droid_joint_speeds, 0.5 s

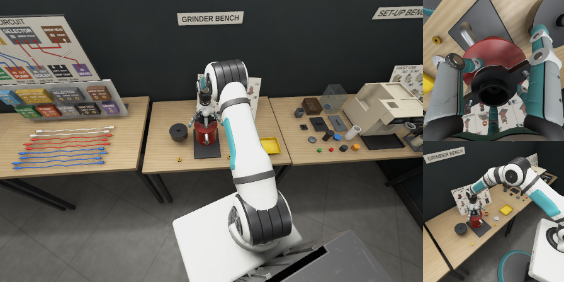R joints 10 58 77 0 45 10, 686 -112 181, 0 0 -100, 94 -34 0, 68, tips 0 -42 146, 95 -31 142, 25 35 146, -24 33 146, -97 -32 142. Torso joints 831. Base. Camera 10 156 1007, 52 -24 -82, -41 -91 0

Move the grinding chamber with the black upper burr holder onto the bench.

[-0.02, -0.28, 0.09, 0.00, 0.19, -0.01, 0.66, 0.000, 0.000, 0.000, -0.003, 0.002, 0.001, 0.000, 0.000, 0.000, 0.000, 0.000, 0.000, 0.000, 0.002, 0.002, 0.000, 0.000, 0.000, 0.000]
